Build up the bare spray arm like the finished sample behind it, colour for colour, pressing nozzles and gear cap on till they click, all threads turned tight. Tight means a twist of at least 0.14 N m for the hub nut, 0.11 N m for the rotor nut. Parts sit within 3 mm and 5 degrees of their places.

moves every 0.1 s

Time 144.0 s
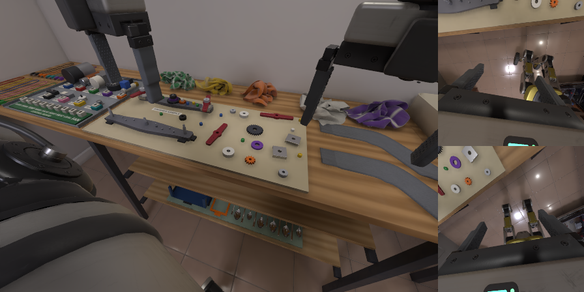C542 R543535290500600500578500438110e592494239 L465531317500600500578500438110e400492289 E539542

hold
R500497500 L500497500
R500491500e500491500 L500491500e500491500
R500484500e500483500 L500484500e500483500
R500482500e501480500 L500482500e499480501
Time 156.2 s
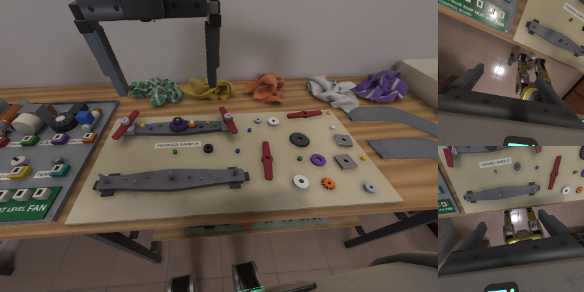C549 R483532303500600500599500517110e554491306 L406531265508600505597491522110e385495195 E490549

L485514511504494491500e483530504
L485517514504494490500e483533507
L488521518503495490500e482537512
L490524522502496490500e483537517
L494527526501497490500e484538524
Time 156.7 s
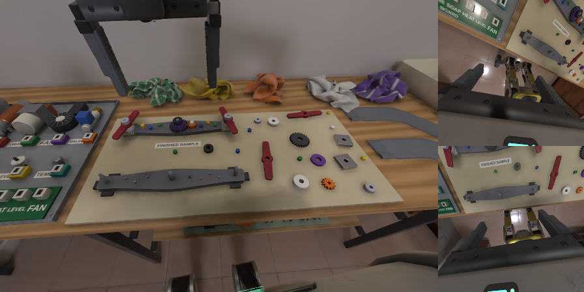C549 R483532303500600500599500517110e554491306 L400541274526596512591471530110e376513200 E490549

L499528530500498491500e485537531
L505529534499499493500e487533537
L511529537498501496500e492529542
Re499500500 L516528538497503498500e495524546
L519526538496504501500e498517549
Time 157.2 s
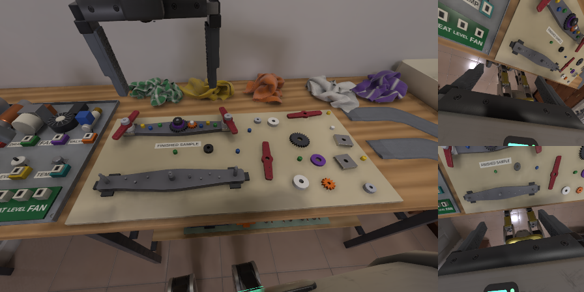C549 R483532303500600500599500517110e554491306 L405557293535593508588464530110e371530221 E490549

L522521537497505504500e502509549
L523519534497506507500e505502547
L522516532498506509500e508497545
L520513529498505510500e510493542
L518510526499504511500e512490538
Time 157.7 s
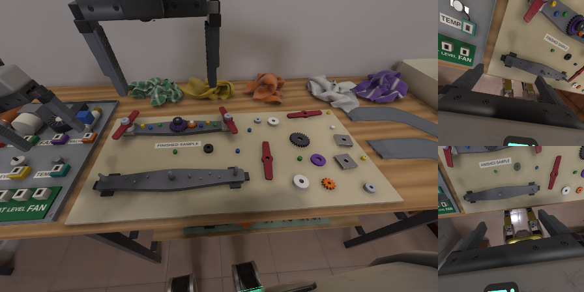C549 R483532303500600500599500517110e554491305 L416565311522598500595479522110e374531246 E490549

Re501497500 L515507523500504512500e513488533
L512505520500504512500e512488527
L508503516501503510500e512488523
L505500513501502509500e509490516
L503500509501501507500e508492513
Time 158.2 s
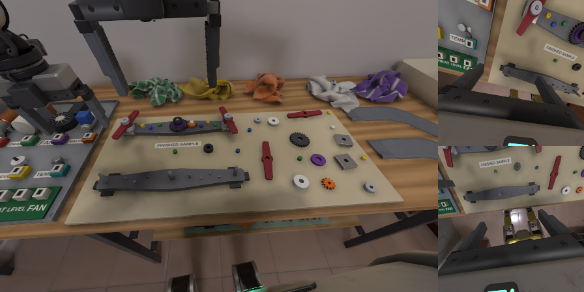C549 R483532303500600500599500517110e554491305 L421567320502600499599498517110e380525260 E490549

L502500505501501504500e504494506
L501500502
L500500500500500500500
L500500500
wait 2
R502504502
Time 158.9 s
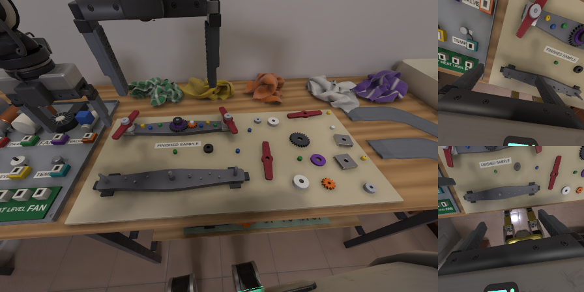C549 R483532303500600500599500517110e554491305 L421567321500600500599500517110e381523262 E490549

R505509504
R509516508500504500500
R512521510500509500500
R514526513500514500500
R516530514500517500460
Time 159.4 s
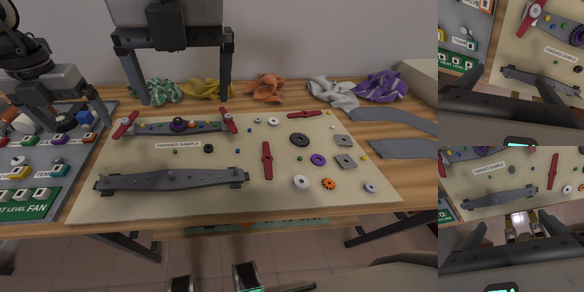C549 R488541308500600500600500505110e560495308 L422567321500600500599500517110e381523262 E490549

R517531515500519500460
R517531515500519500460
R517531515500519500460
R517531515500519500462
R517531515500519500500
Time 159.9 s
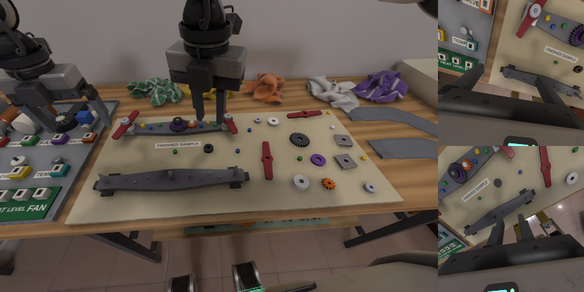C549 R497558315500600500595500470030e569503310 L422567321500600500599500517110e381523262 E490549

R517531515500519500500e515511501
R517531515500519500500e514510500
R517531516500520500500
R517531515500520500500
R517531515500519500500
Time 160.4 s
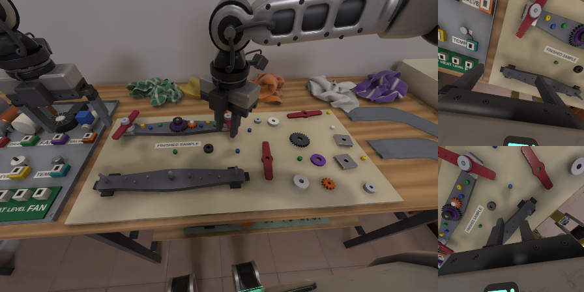C549 R506575324500600500578500438030e576510310 L421567321500600500599500517110e381523262 E490549

R517531515500519500500
R517531515501519500500
R515530514501518500500
R513527511500516500500
R509520508500511500500
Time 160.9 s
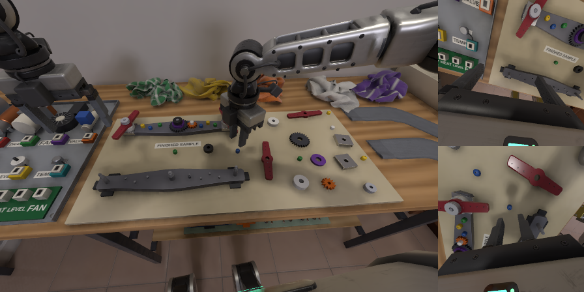C549 R514591331500600500554500416030e581518310 L421567321500600500599500517110e381523262 E490549

R505513504
R501507502
R500503500500500500500
hold
hold
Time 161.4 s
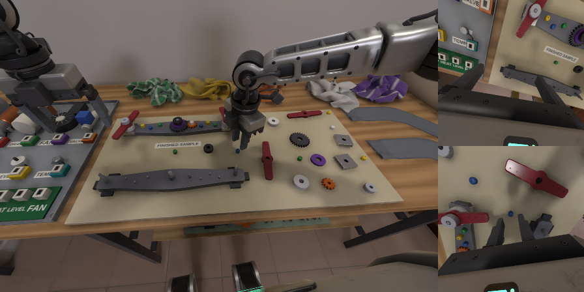C549 R516595332500600500550500413030e582520310 L421567321500600500599500517110e381523262 E490549

hold
R499505500
R499511500
R499517499e496504502
R499519500
R500516500
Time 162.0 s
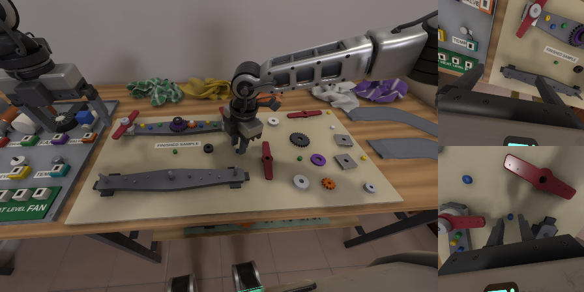C549 R515601332500600500550500413030e580522311 L422567321500600500599500517110e381523262 E490549

R500510500
R500504500
hold
hold
R500500500500500500470
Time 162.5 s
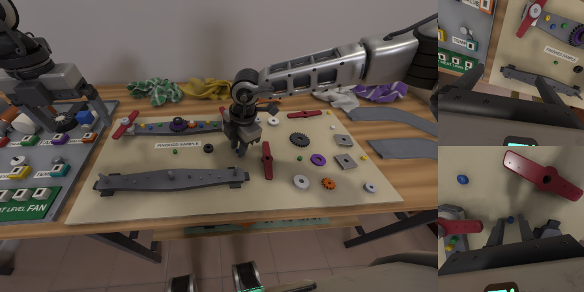C549 R515603332500600500550500413030e580523312 L422567321500600500599500517110e381523262 E490549

hold
hold
hold
R500499500
R499494500
R498487498500501500500
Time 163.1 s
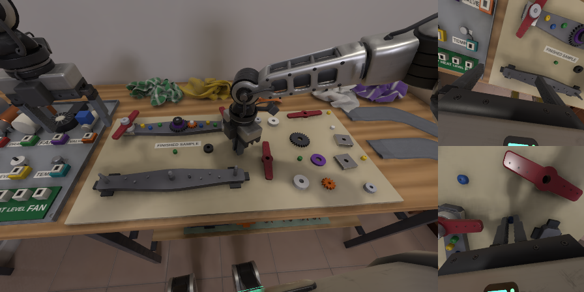C549 R515602332500600500550500413012e580523311 L422567321500600500599500517110e381523262 E490549

R491478491500507500500
R482474482500512500500
R471479472500516500500
R464487465500518499500 L500500500
R462494463500518500500
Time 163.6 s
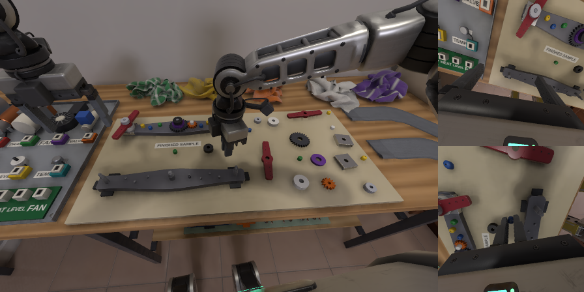C549 R504592321500600500530500405012e572517313 L422567321500600500599500517110e381523262 E490549

R464499464500517500500
R470501470499514500500e469496504
R477502477499511500500e474496502
R485503485500507501500
R492503491
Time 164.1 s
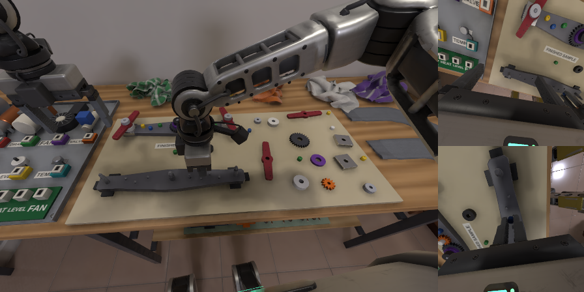C549 R489593306500600500507500400012e557515315 L422567321500600500599500517110e382524262 E490549

R496502496
hold
hold
hold
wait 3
R500504501
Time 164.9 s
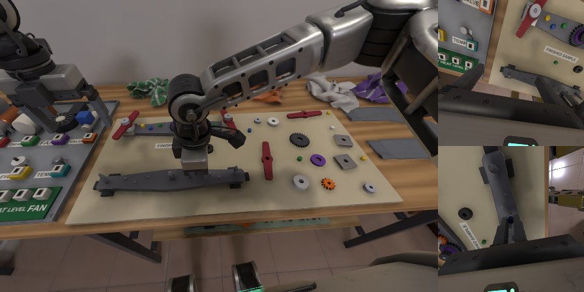C549 R488593305500600500507500400012e556516315 L422567321500600500599500517110e381524262 E490549

R500507501
R500509500
R500509500
R500508500
R500507500
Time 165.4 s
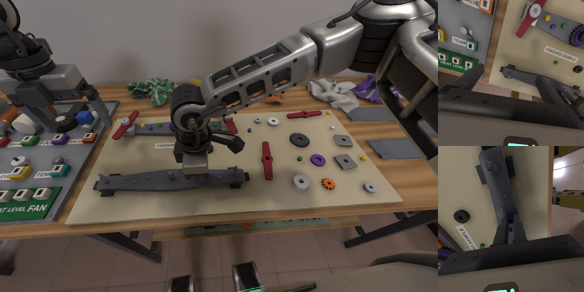C549 R488598306500600500507500400012e556518315 L422567321500600500599500517110e381524262 E490549

R500506500
R500506500500497500500
R501505500500478500500
R501505500500465500500
R501505500499492499500
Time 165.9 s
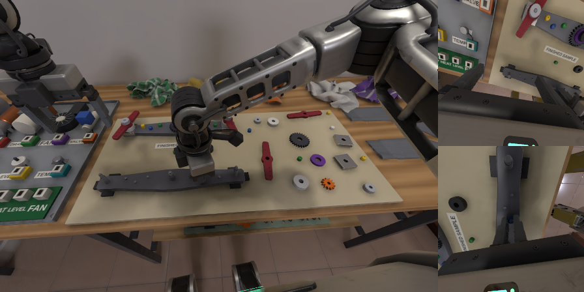C549 R488599306500600500535501406012e556519316 L422567321500600500599500517110e381524262 E490549

R501505500499526499500
R501504500500528500500
hold
R501504500500503500500
hold
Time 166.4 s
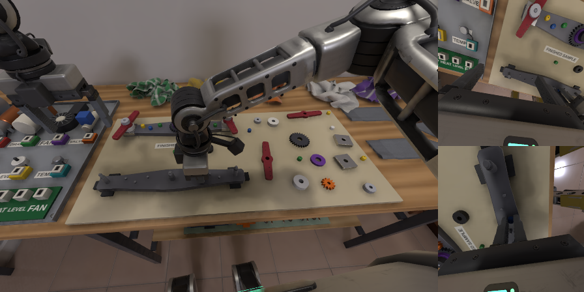C549 R488599306500600500507500400012e556519316 L422567321500600500599500517110e381524262 E490549

hold
R500505500500492499500
R500507500500487499500
R500508500499496500500
R501510500499509500500e498501500
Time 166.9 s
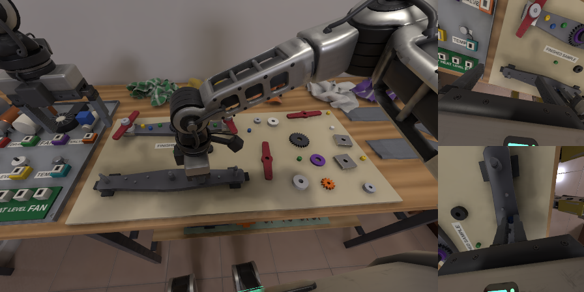C549 R488599306500600500513500401012e555520316 L422567321500600500599500517110e381524262 E490549

R501513500500510500500e497502500
R501514500e499507501
R501514500e498508501
hold
R501507500
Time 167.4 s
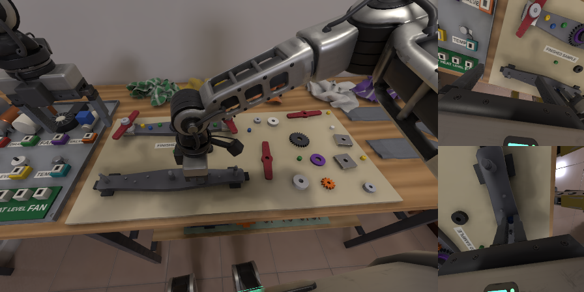C549 R488600306500600501507501400012e555519316 L422567321500600500599500517110e381524262 E490549

R501503500
R501500500
R500498500
R500497500
hold
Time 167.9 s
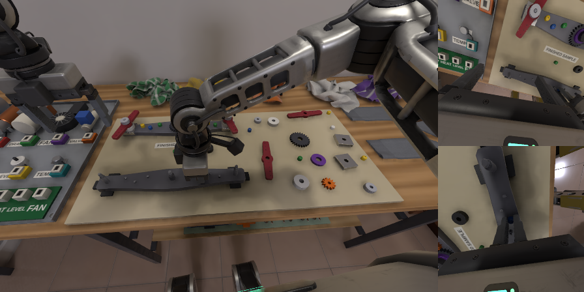C549 R488599306500600500507500400012e555519315 L422567321500600500599500517110e382523262 E490549

hold
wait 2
R500501500
R500502500500500500510
R500501500500500500508
hold
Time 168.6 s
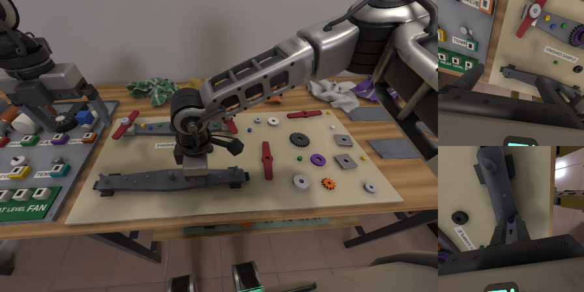C549 R488599306500600500507500400020e555519315 L422567321500600500599500517110e382523262 E490549

hold
hold
R500496500
R500492500
R500490500
R501491500
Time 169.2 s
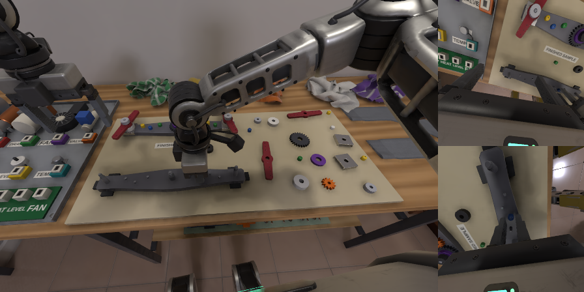C549 R488596306500600500507500400020e555517315 L422567321500600500599500517110e382523262 E490549

hold
R500499500
hold
R500500500499500500480
hold
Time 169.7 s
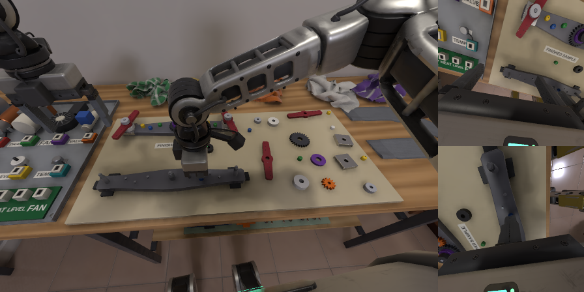C549 R488595306500600500507500400000e556517315 L422567321500600500599500517110e382523262 E490549

hold
hold
R499502500
R500505500
R500508500
R500509500
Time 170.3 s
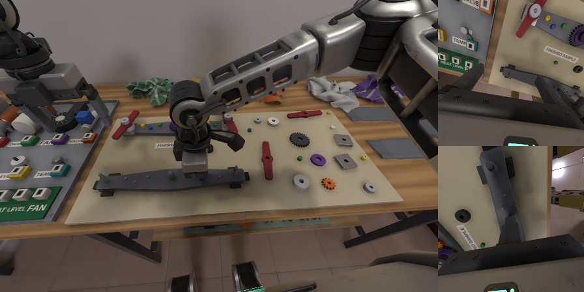C549 R488597306500600499507499400000e556518315 L422567321500600500599500517110e382523262 E490549

R500509500
R500511500
R500514500
R500517500500500500500
R500518500
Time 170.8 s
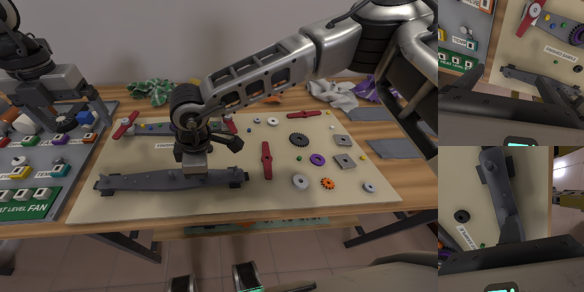C549 R488597306500600500507500400000e555519316 L421567321500600500599500517110e381524262 E490549

hold
hold
hold
R500508500 L504503503
R500499500 L510506504
R501492500 L517510505500496500500
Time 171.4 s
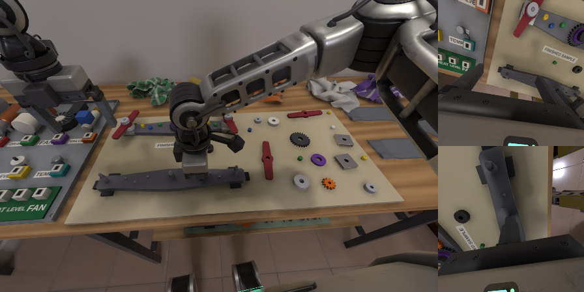C549 R488596306501600500507500400000e556518315 L425568321500600500598500517110e382524263 E490549

R503486501 L522512505500491500500
R514480502 L526514506500486500500
R526477504500500500530 L528516508500483500460
R540480507 L530517508500482500460
R549488508e551492488 L531517507500481500460
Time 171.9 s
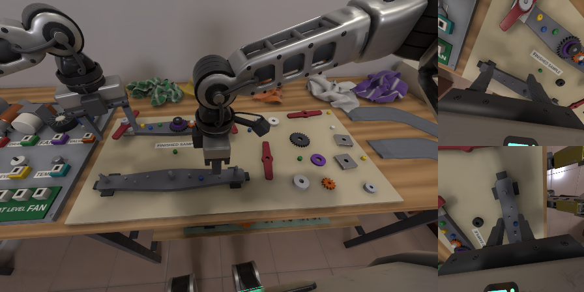C549 R501587308500600500507500400030e568513313 L439577325500600500590500544061e389526272 E490549

R553495508e553496484 L531517507500481500460
R553498508e553500480 L530517507500482500469
R553500508e552504476 L530518507500482500500
R554501509e550506472 L530517507501481500500
R554501509 L530517507501481500500
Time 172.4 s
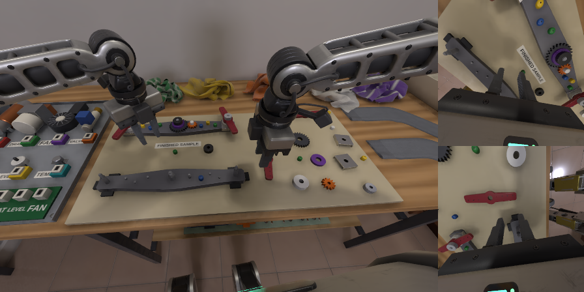C549 R530586312500600500507500400030e596514301 L455586328500600500569500572030e399530282 E490549

R553500508 L529517507500482500500
R553500508 L525518507500483499500
R554500509500499500500 L521517505500486499500
R554500509 L514513503501491500500
R553500508 L507509502
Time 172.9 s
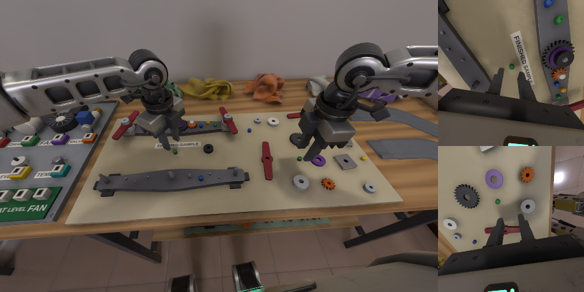C549 R558586317499600500508500400030e618521280 L466594331500600500550500587030e408535288 E490549

R553500508 L502504501
R553500509
R554501509 L500500500500500500500
R554501508500499499500
R553500508
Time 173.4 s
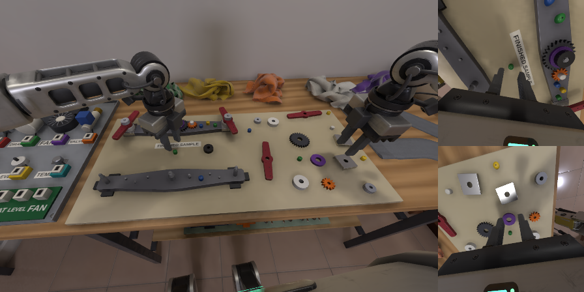C549 R587586321499600500508500400030e626529262 L466595331500600500550500587030e409535288 E490549

R552501508
R549504508
R545508507
R533514506
R521518504
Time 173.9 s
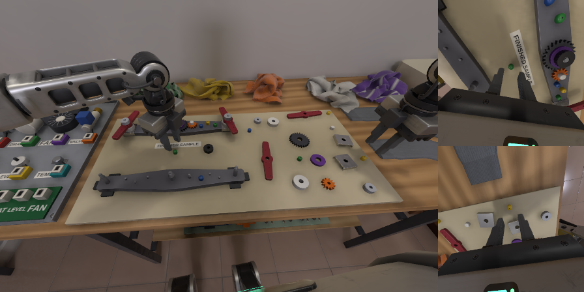C549 R609591325499600500508500400030e628531255 L466595331500600500550500587030e409535288 E490549

R510516502
R503511500
R500505500
hold
hold
R499500500
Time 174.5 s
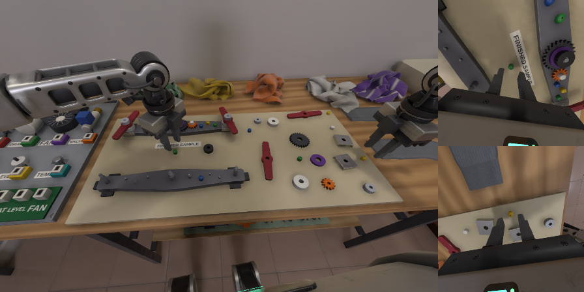C549 R611595325500600500508500400030e628531255 L466595331500600500550500587030e409535288 E490549

hold
hold
hold
L500506500
L500512500
L499518500
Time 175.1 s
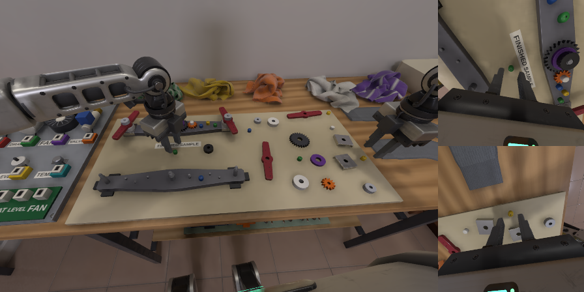C549 R611595325500600500509500400030e628531255 L466598331500600500550500587030e409536288 E490549

L500520500
L500516500
L500510500
hold
L500501500
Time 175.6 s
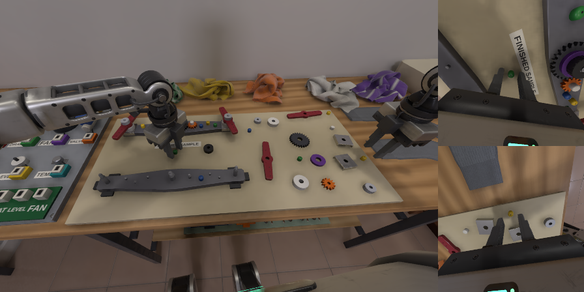C549 R611595325500600500508500400030e628531255 L466604331500600500550500587030e409540288 E490549

L500500500500500500470
hold
hold
hold
L500499500
L500495500
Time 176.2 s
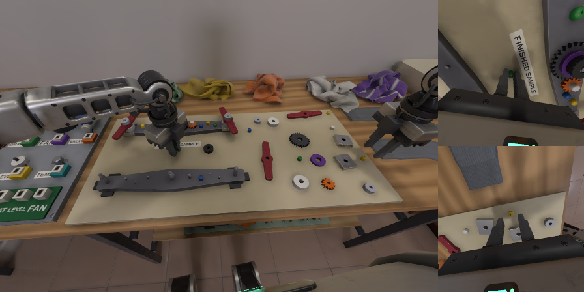C549 R611595325500600500508500400030e628531255 L466604331500600500550500587012e409540288 E490549

L499489499500499500500
L498483496500495500500
L496479493500490500500
L492480486500485500500
L488483479500483500500
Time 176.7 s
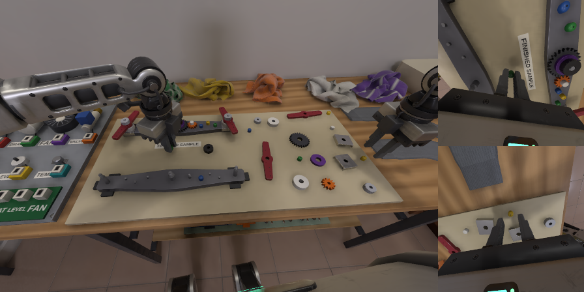C549 R611595325500600500508500400030e628531255 L464595328500600501538500592012e406536286 E490549

L486490474499482500500
L485494473499482500500
L485498472500483500500
L484500472500483500500
L486502475499484500500
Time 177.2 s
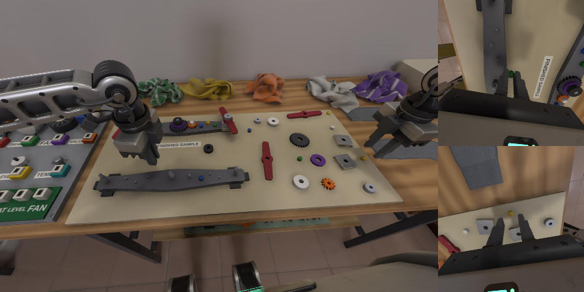C549 R611595325500600500508500400030e628531255 L456592314500600501507499600012e394535277 E490549

L488502479499487500500
L492503485500492500500
L495504491
hold
hold
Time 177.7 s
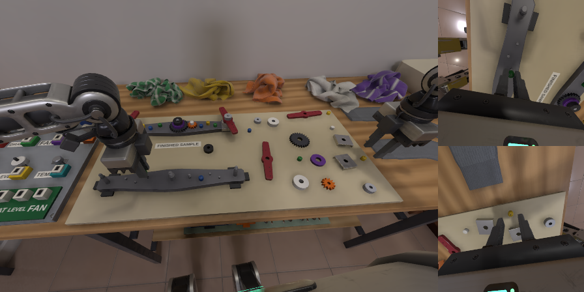C549 R611595325500600500508500400030e628531255 L452594307500600500493500600012e389535272 E490549

hold
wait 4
L501504500
L501507500
L500509500
L500508500
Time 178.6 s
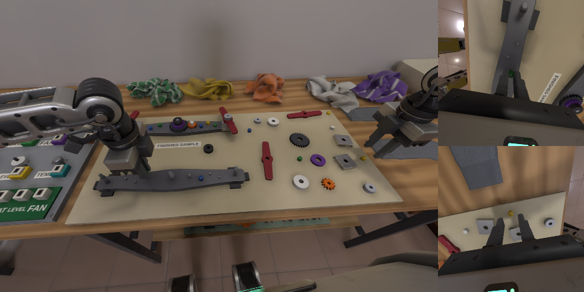C549 R611595325500600500508500400030e628531255 L453596307500600500494500600012e389536272 E490549

L500508500
L500508500
L500507500
L500505500500496500500
L500505500499478500500
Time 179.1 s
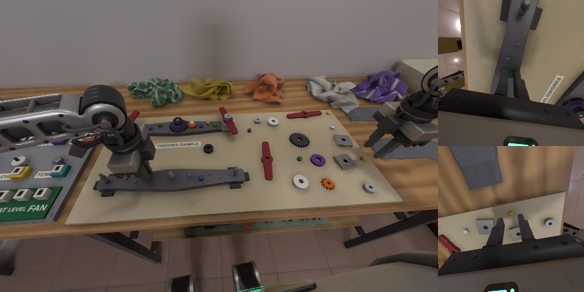C549 R611595325500600500508500400030e628531255 L453599307500600501492499600012e390538273 E490549

L500505500499465500500
L500505500500491500500e500500500
L500505500500525500500e499497500
L500505500500528500500
hold
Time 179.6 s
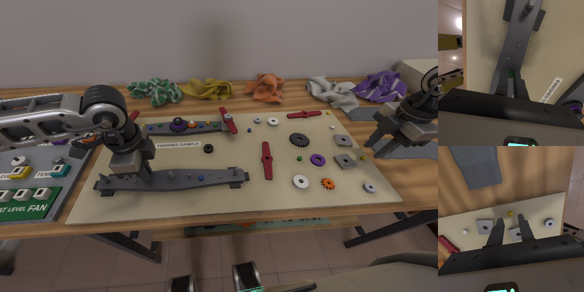C549 R611595325500600500508500400030e628531255 L453599307499600500491500600012e390537273 E490549

hold
hold
L500506500499493499500
L500507500499487499500
L500509500500496500500
